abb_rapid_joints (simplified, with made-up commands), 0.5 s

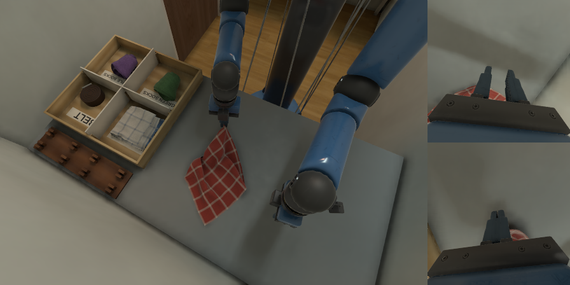R joints -24 -12 115 0 -98 2, 358 -95 54, 9 3 -100, -37 93 0, 2. L joints -4 16 92 -1 -104 -76, 543 187 105, 7 1 -100, 98 17 7, 30. Torso joints 698. Base. Camera 664 74 731, -30 -22 -93, -50 86 -4
T_ROB_R: MoveAbsJ [-23.7,-11.6,115.0,-0.3,-97.7,2.0], v10, fine, tool0;
T_ROB_R: g_MoveTo 1.8;
T_ROB_L: MoveAbsJ [-4.1,15.9,92.4,-1.1,-104.2,-76.3], v10, fine, tool0;
T_ROB_L: g_MoveTo 30.1;
Set_torso [697.9];
Set_base [0.0,0.0,0.0];

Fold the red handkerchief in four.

T_ROB_R: g_MoveTo 0.0;
T_ROB_L: MoveAbsJ [-9.9,14.0,91.9,-1.0,-103.9,-58.6], v150, fine, tool0;
T_ROB_L: g_MoveTo 38.1;
Set_base [0.0,0.1,0.0];
